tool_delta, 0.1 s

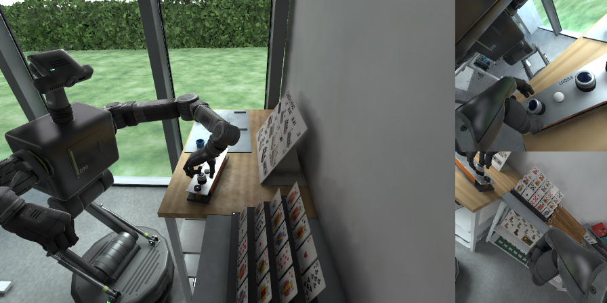R -400 488 350, 0 100 0, 100 0 0, 0, tips 21 44 80, 17 48 125, 6 43 74, -10 40 66, -22 39 59. L -115 565 700, 0 100 0, 98 0 -18, 60, tips 15 -9 124, 24 -84 125, 6 -84 125, -10 -40 66, -22 -39 59. Base. Camera 654, -1 55 83, 100 3 0

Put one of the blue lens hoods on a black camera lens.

R500500500t500500500i500500500m500500500r500500500l500500500 L509497475500500497499t500500500i500500500m499500500r500500499l500500500 B500500500
